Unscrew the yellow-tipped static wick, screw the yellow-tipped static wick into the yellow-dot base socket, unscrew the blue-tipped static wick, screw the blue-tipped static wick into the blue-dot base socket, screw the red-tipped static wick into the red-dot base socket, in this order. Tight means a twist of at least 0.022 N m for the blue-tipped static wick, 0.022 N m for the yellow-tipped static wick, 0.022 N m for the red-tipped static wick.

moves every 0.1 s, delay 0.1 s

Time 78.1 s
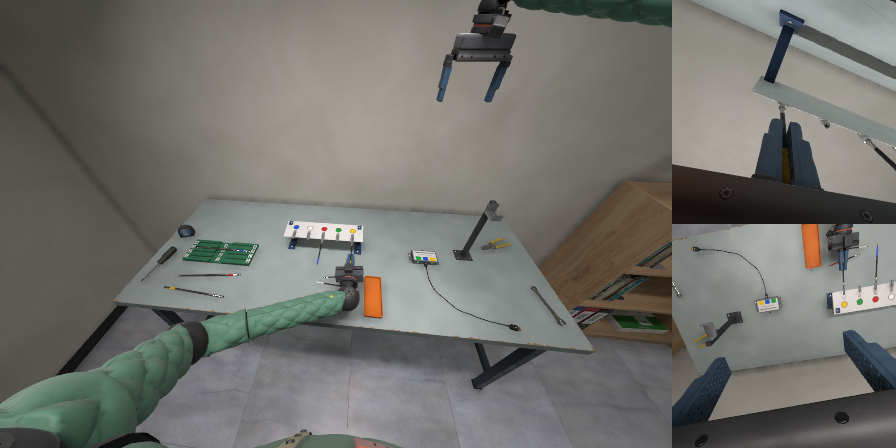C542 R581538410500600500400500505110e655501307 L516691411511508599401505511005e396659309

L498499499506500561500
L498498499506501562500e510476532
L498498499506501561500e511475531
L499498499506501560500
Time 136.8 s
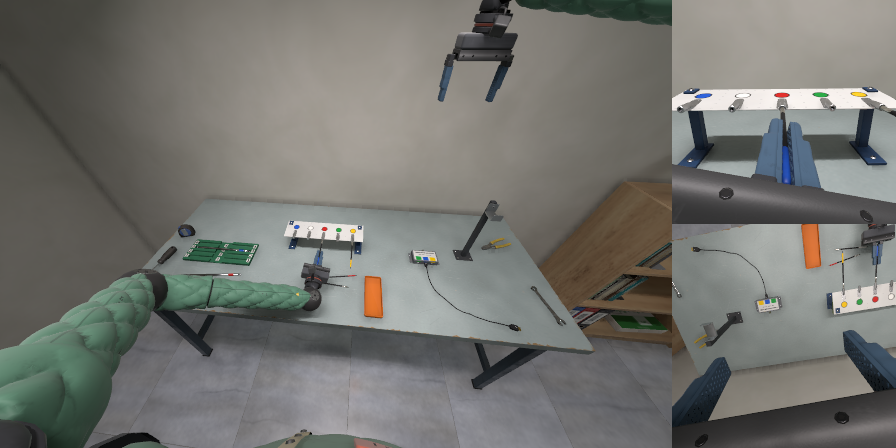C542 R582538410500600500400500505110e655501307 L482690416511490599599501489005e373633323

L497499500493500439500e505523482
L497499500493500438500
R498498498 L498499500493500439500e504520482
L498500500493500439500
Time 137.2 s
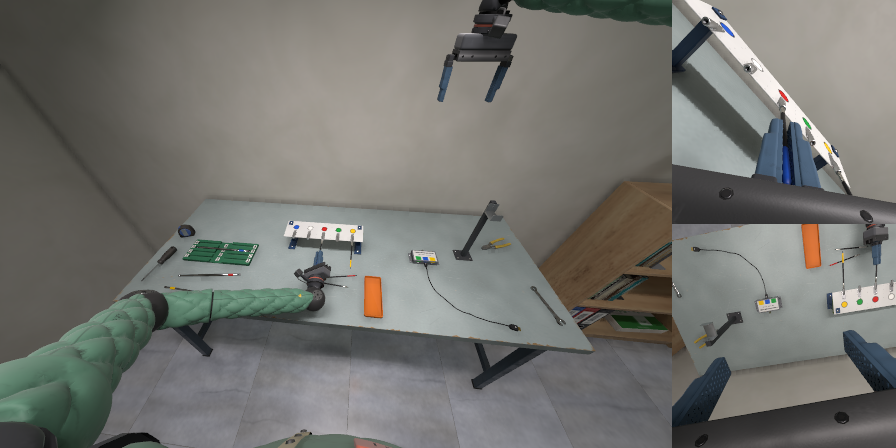C542 R582538410500600500400500505110e655501307 L481690416505493600572431492005e373640317

L498500500494500439500e504518482
L498500500494500439500
L498500500494500439500e503517480
L498500500494500438500
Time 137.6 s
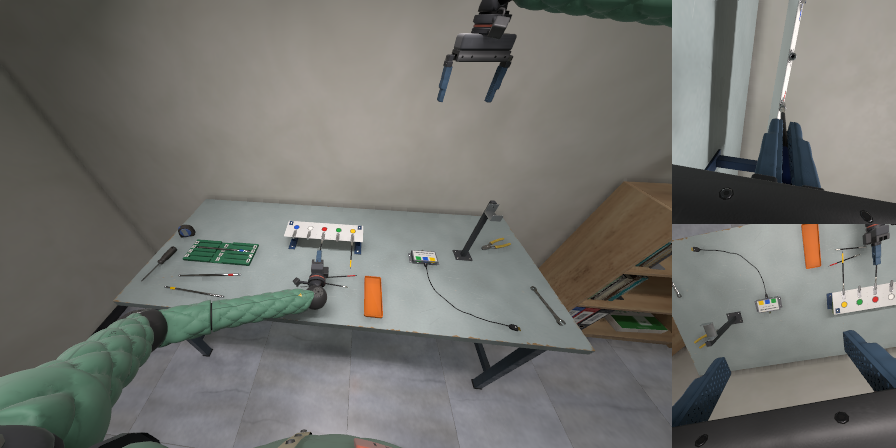C542 R582538410500600500400500505110e655501308 L481691416502501600482402502005e373650306

L499500499494500438500e503517479
L499500499494500439500
L499500499494500439500e505518477
L500500499494500438500
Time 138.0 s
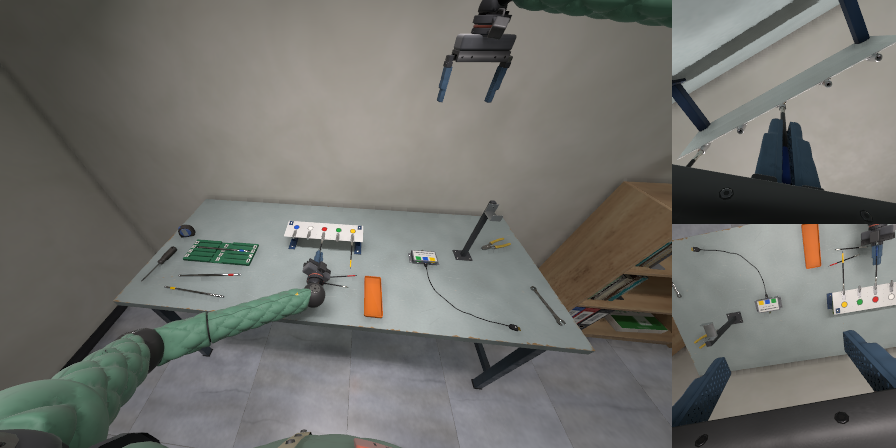C542 R582538410500600500400500505110e655501308 L481691416507507599413452510005e373657295

L500499499494500438500e510520475
L500499499494500437500
L500499499493500439500e516522473
L500499499494500440500e520523472
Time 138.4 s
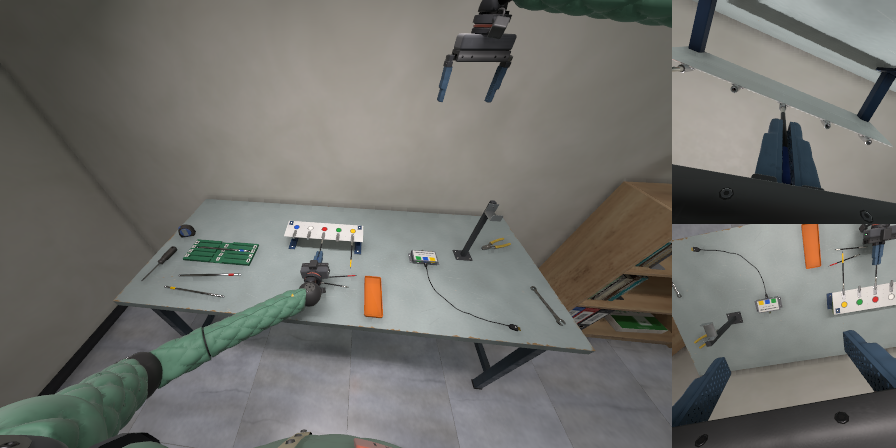C542 R582538410500600500400500505110e655501308 L482691416514508599404527511005e375663286

L500498499494500442511
L500498499495499461500e520516482
L499499499498499482500
hold
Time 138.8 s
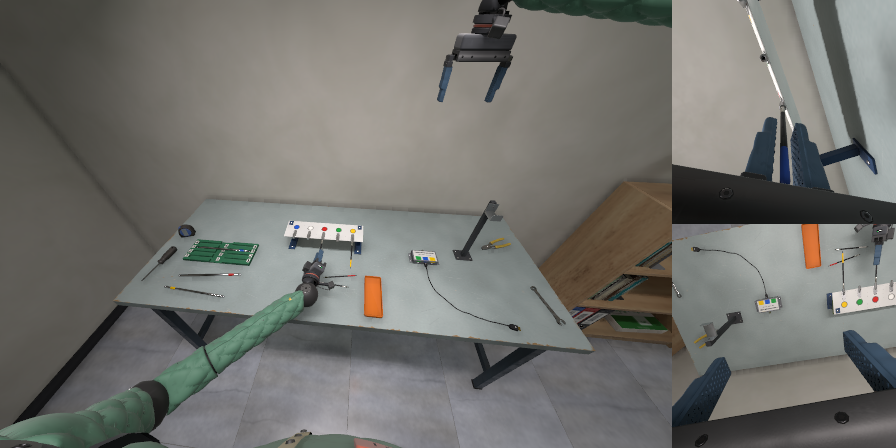C542 R582538410500600500400500505110e655501308 L482691416518505598451587505016e382672274

hold
hold
hold
L500498499
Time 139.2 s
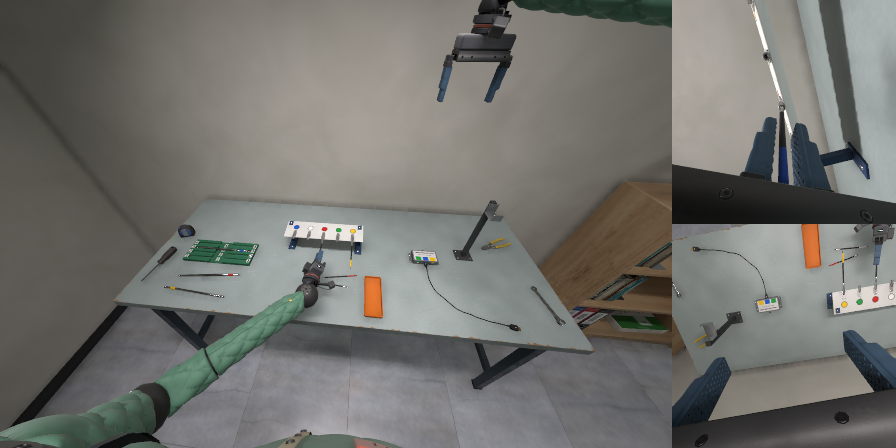C542 R582538410500600500400500505110e655501307 L482691416518504598452588505016e382672273

hold
hold
hold
L499499499502500523500e493491518
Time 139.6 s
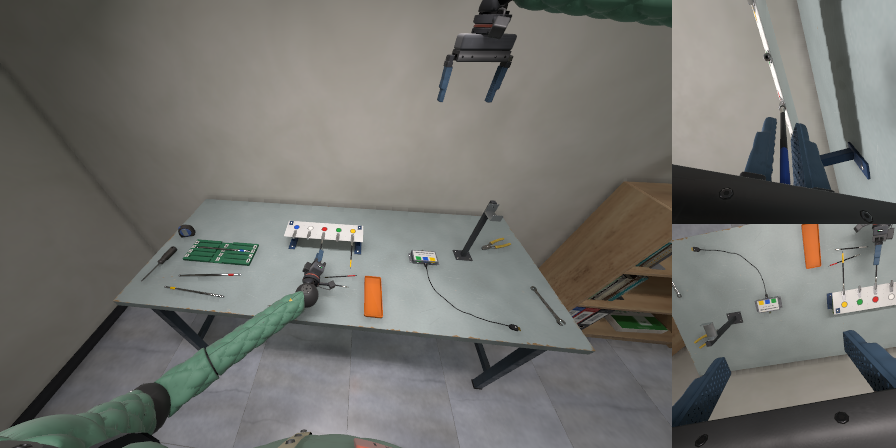C542 R582538410500600500400500505110e655501308 L482691416518504598452588505016e383672273

L498499499505500546500
L497499500506500558500e483477537
L498500499506500561500
L498499500506500561500e491477537
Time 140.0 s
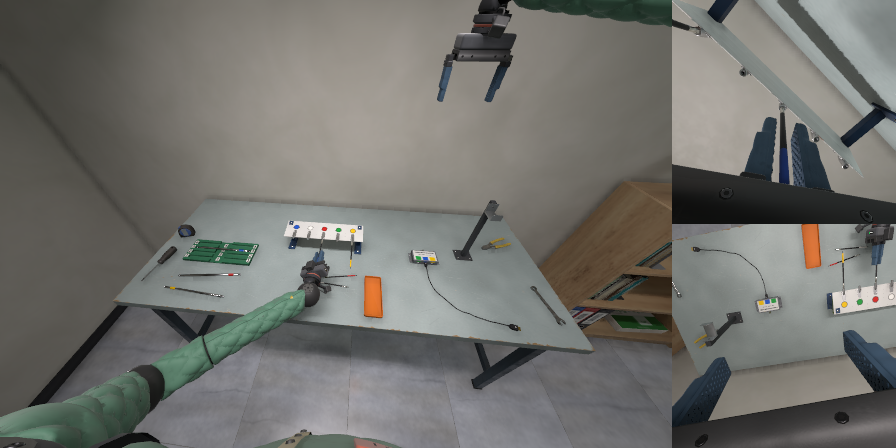C542 R582538410500600500400500505110e655501308 L482691416513508599405531510016e376664285

L498499499506500561500
L498497500506500562500e497479534
L499499498506500561500
L498498499506500561500e501481531
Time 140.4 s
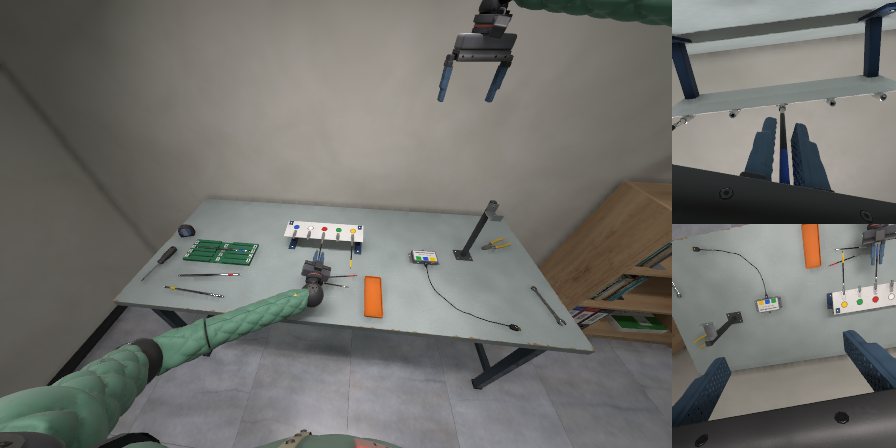C542 R582538410500600500400500505110e655501307 L481691416506507600416446509016e373655297

L498498499506500561500
L498496500506500561500e503481529
L499498499506500561500e505482528
L499497500507500561500
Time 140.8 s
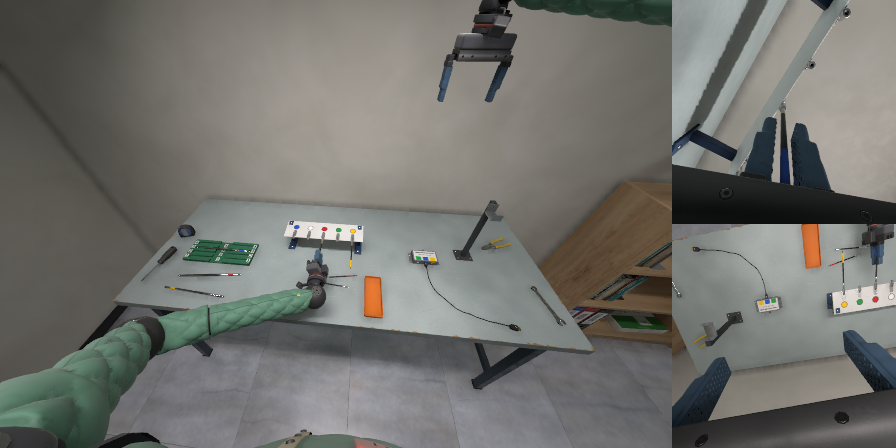C542 R582538410500600500400500505110e655501307 L481691416503501600487401501016e372648308

L499497500507500562500e505482525
L500497499506500561500
L500497499506500561500e504480525
L500498499507500561500
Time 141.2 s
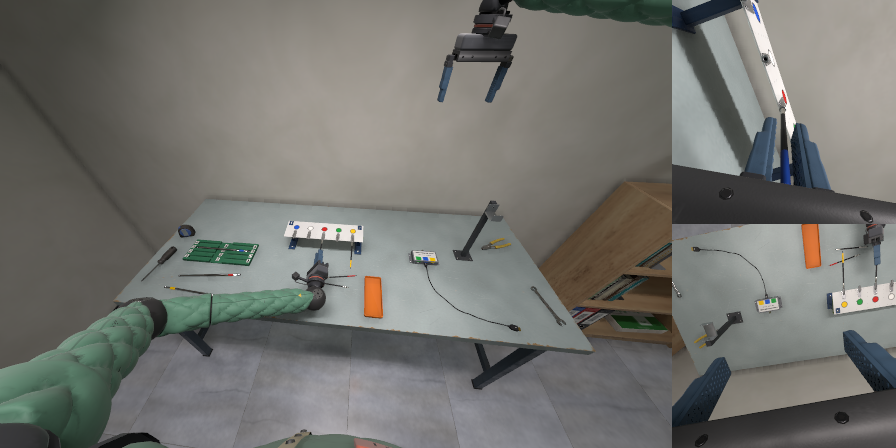C542 R582538410500600500400500505110e655501307 L481690415505494600568428492016e372640316

L500497500507500561500e504478525
L500498499507500562500
L501498499506500561500e504475525
L501499498506500562500
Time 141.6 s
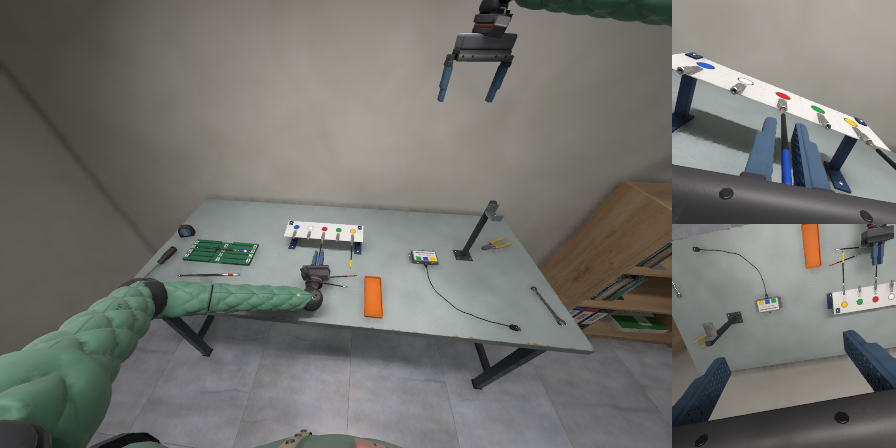C542 R582538410500600500400500505110e655501307 L482690415512491599599507489016e372630325

L501498499507500561500e507474525
L500500499506500560500
L500499500506500559484e509473524
L499500499504500540500
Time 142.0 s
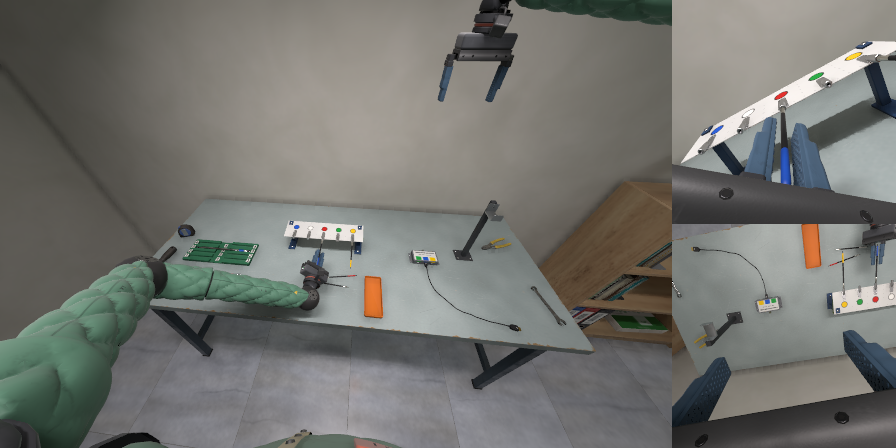C542 R582538409500600500400500505110e655501307 L482690415518495598558581494016e373619334

L499498499502500516500
L499499499
L499498499499500497500
L499498499497500478500
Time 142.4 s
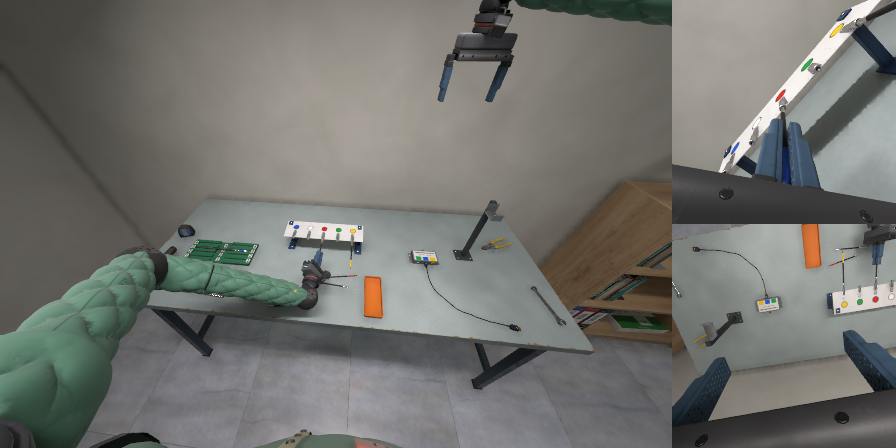C542 R582538409500600500400500505110e655501307 L482690415519496598547588495005e373617335

L499498499495500455500e502524486
L498498499494499442500
L498498499493500439500e503529481
L497498499493500438500
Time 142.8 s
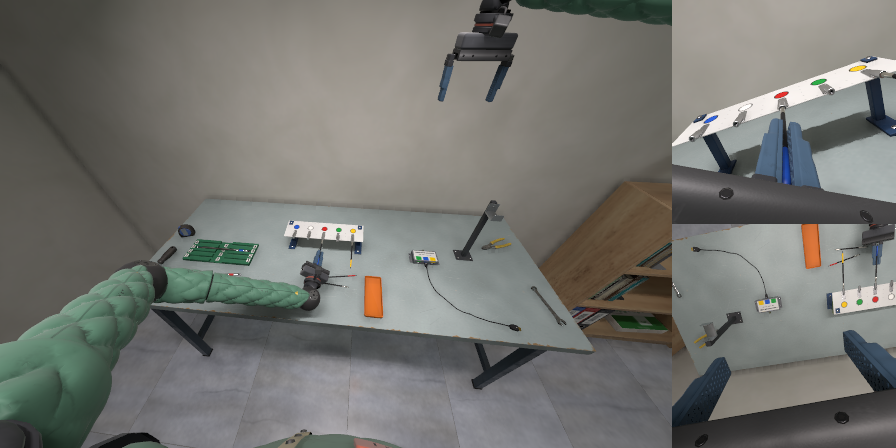C542 R582538409500600500400500505110e656501307 L482690415515492599589544490005e373624330

L497498499493500437500e504526481
L497498499494500439500
L497499499493500439500e505523482
L497499499493500440500
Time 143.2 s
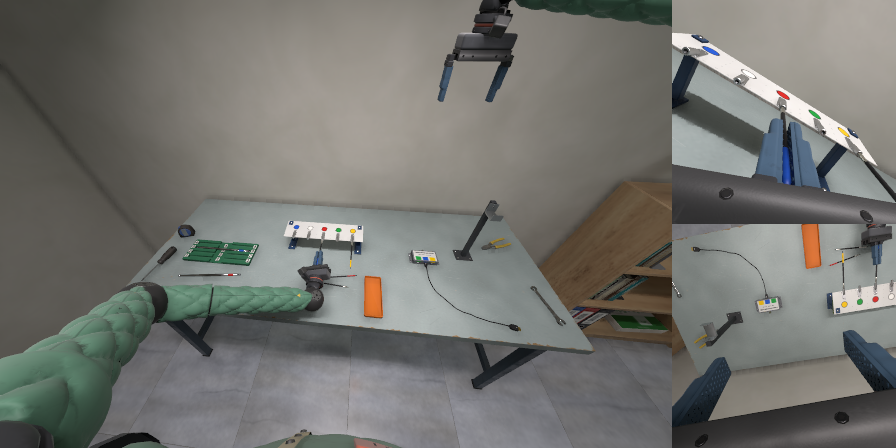C542 R582538410500600500400500505110e655501307 L481690416507492599585448490005e372637319

L497499499493500439500e504521481
L497500499494500439500
L498500499494500439500e504520481
L498500499493500439500
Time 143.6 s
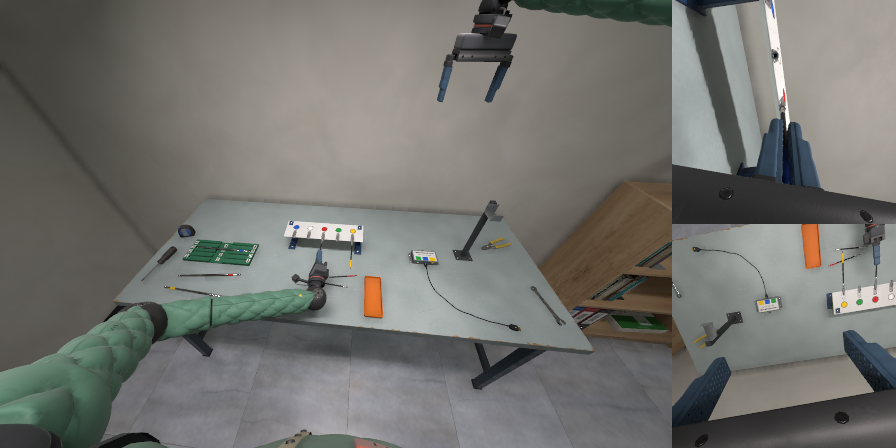C542 R582538410500600500400500505110e655501307 L481690416503498600515401498005e373646310

L498500499493500438500e503518480
L498500499494500438500
L498500499494500438500e504518478
L499500499494500438500
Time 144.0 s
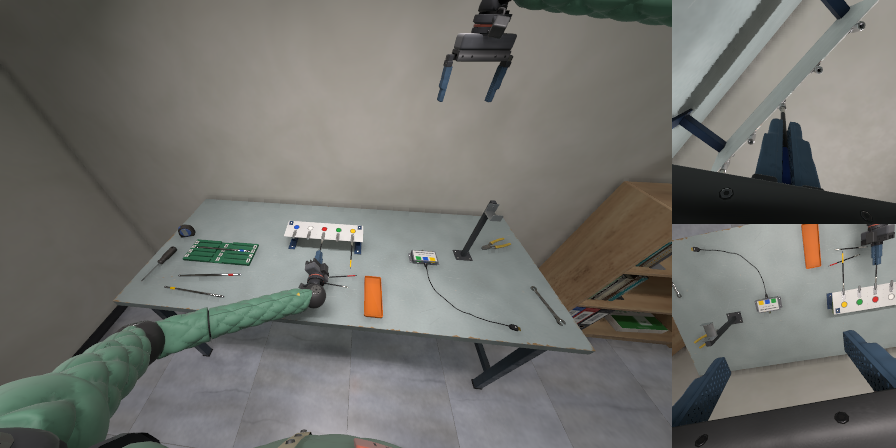C542 R582538410500600500400500505110e655501307 L481691416504505600442419506005e373651303

L499500499493500438500e506518477
L499500499493500439500e507518477
L499500499493500438500
L500499499493500439500e513522473
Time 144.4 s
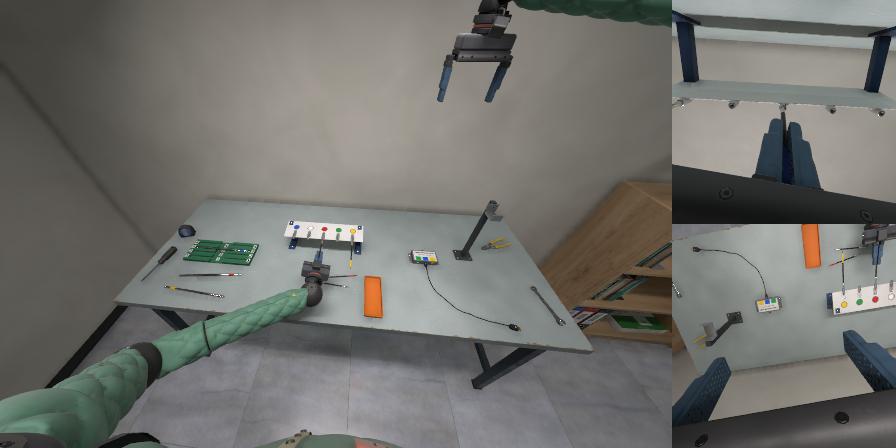C542 R582538410500600500400500505110e655501308 L482691416512508599401506512005e374661289

L500499499493500439500e516521473
L500499499493500439500e519522472
L500499499494500442511e523523472
L499499499496500460500
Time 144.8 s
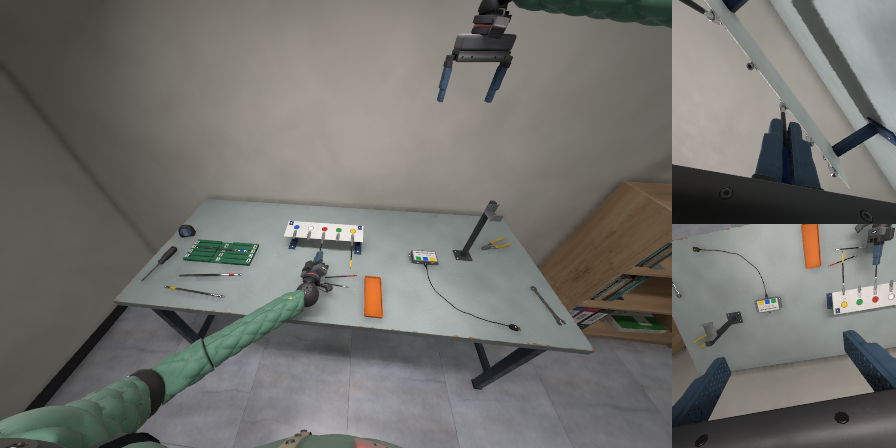C542 R582538410500600500400500505110e655501308 L482691416518505598439579507006e380670277

L499499499498500483500
hold
hold
L499498498500500500500
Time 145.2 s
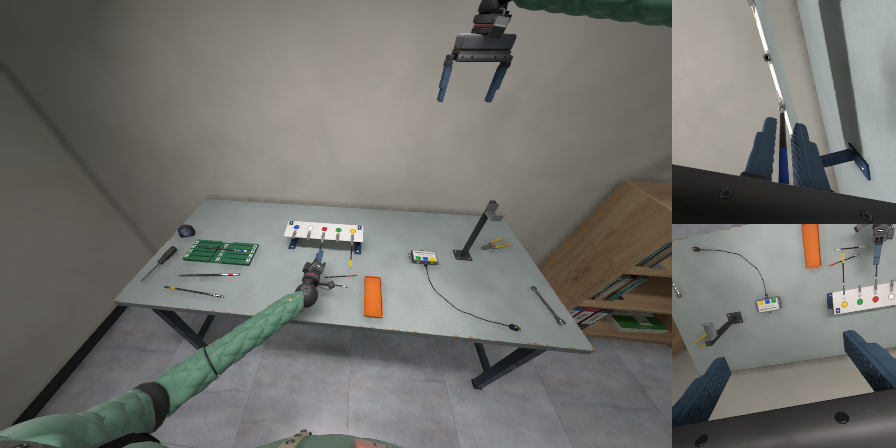C542 R582538410500600500400500505110e655501308 L482691416519504598452587506016e382672273

hold
hold
hold
L499499500503500523500e495491518
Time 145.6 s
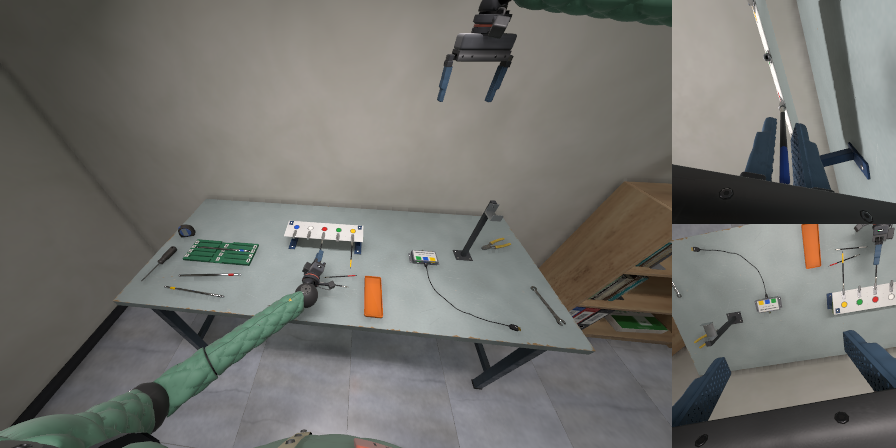C542 R582538410500600500400500505110e655501308 L482691416519504598452588506016e382672273

L499500500505500546500e487482531
L498499500506500559500e484476538
L498500499506500561500
L497499499506500561500e492478536
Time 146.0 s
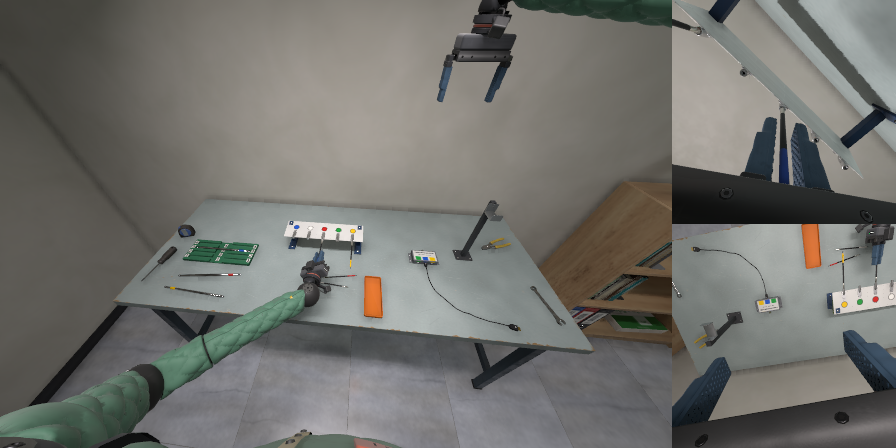C542 R582538410500600500400500505110e655501308 L482691416515508599410542510016e377666282

L498499499506500561500
L498497499507500562500e498480534
L498498499506500561500
L497498500506499560500e502482531
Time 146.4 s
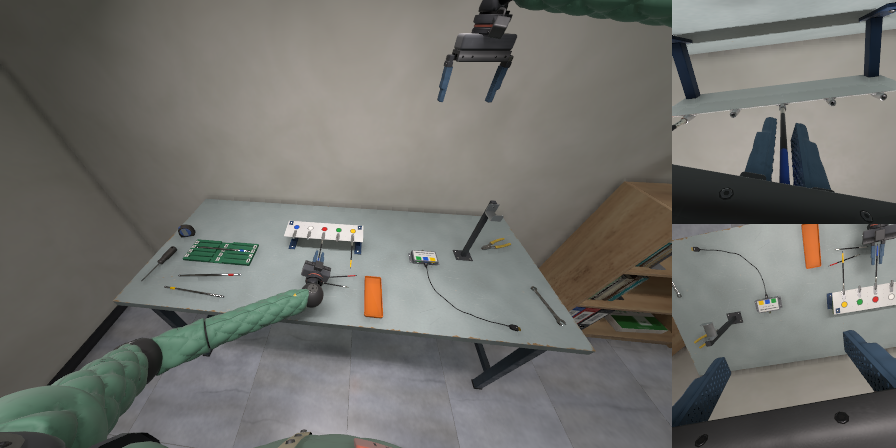C542 R582538410500600500400500505110e655501307 L481691416508507599411456510016e373657294

L499498499506500560500
L499497499506500560500e504483528
L499497499506500561500
L499497500507500561500e505482527
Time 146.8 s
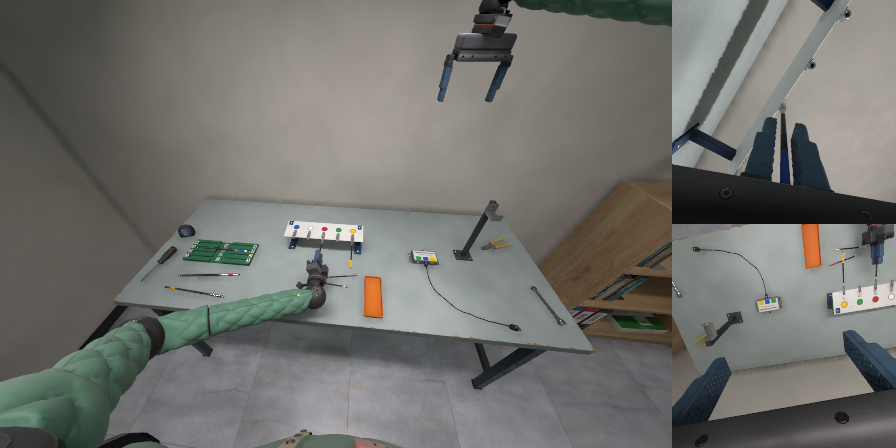C542 R582538410500600500400500505110e655501307 L481690415503501600488401501016e372648307

L499498499507500560500
L500497499507500562500e505480526
L500497499506500561500
L500497500506499560500e504479525
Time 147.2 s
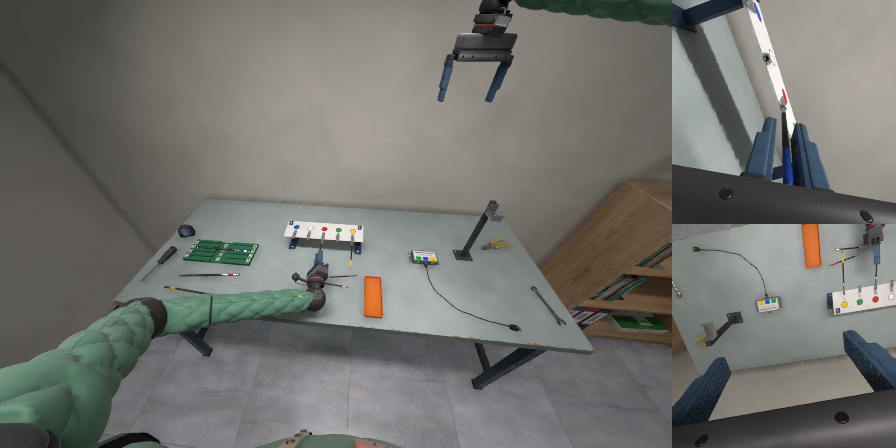C542 R582538410500600500400500505110e655501307 L481690415505494600568427492016e372640316

L500499499506499560500
L501498499506500561500e504477524
L501498499506500562500
L501498499507500561500e505474524
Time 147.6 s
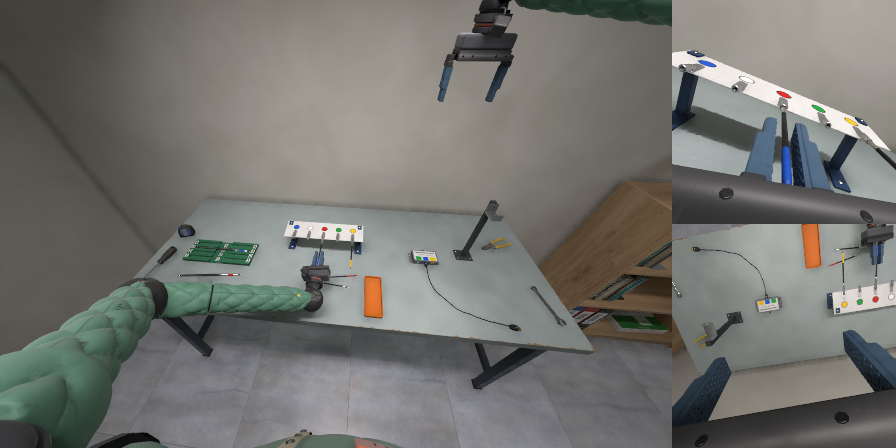C542 R582538410500600500400500505110e655501307 L482690415510491599599494489016e372633323

L500499499506500561500
L500499500506500561500e506472525
L500499499506500560484
L500499499504500539500
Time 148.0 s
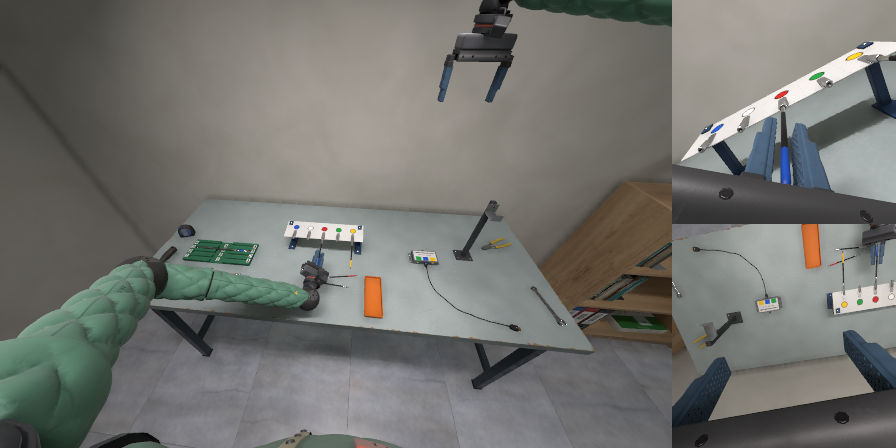C542 R582538409500600500400500505110e655501307 L482690415517494598568573493016e373622332

L500499499501500517500
hold
L499498499500500497500
L499498499498500478500e503511495
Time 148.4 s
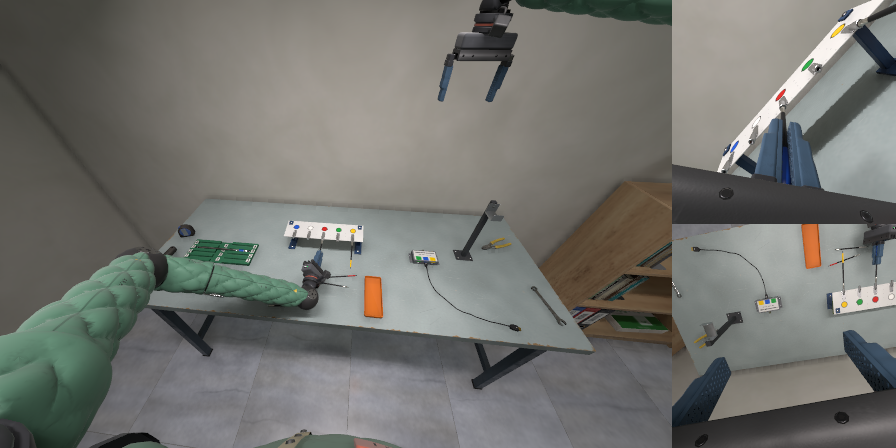C542 R582538409500600500400500505110e655501307 L482690415518495598549587495005e373617335

L499498499495500455500
L498497499494500442500e501528481
L498498499494500439500
L498498499494500438500e504527481
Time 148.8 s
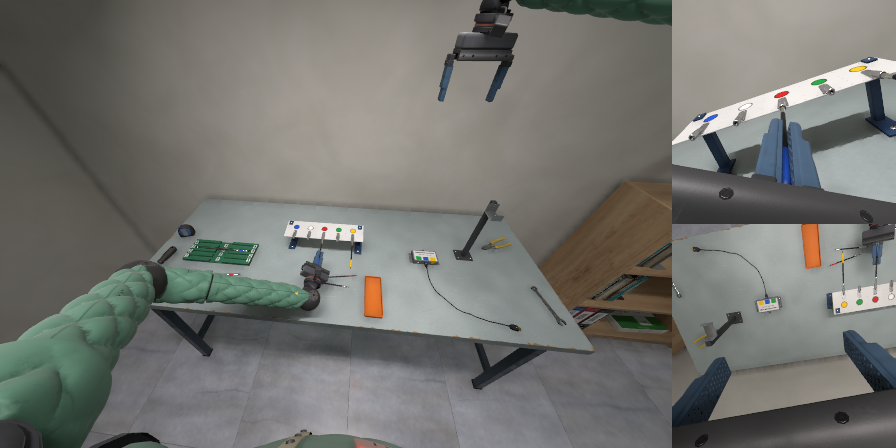C542 R582538409500600500400500505110e656501307 L482690415514492599594532489005e372627328

L497498499494500439500
L497498499493500439500e504524482
L497499499494500439500
L497499499494500439500e505523482
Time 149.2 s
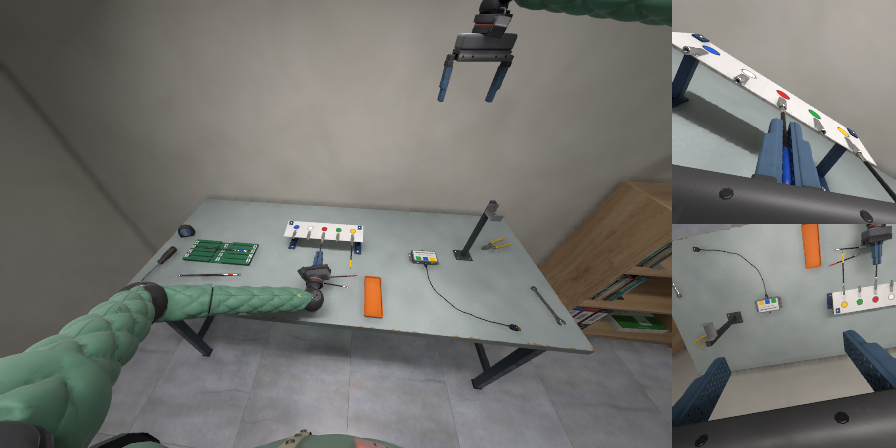C542 R582538410500600500400500505110e655501307 L481690415507492599585448490005e372637319

L497499499493500438500
L497499499493500438500e504520481
L497500499494500438500
L498500499494500439500e504519481
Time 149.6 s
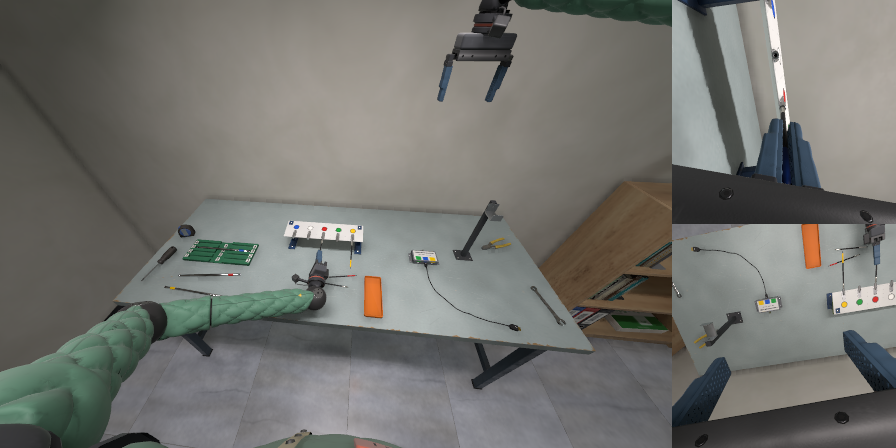C542 R582538410500600500400500505110e655501307 L481690416503498600514401498005e372646310

L498500499493500438500
L498500499493500438500e503518479
L498501499494500438500
L499500499494499439500e505517478
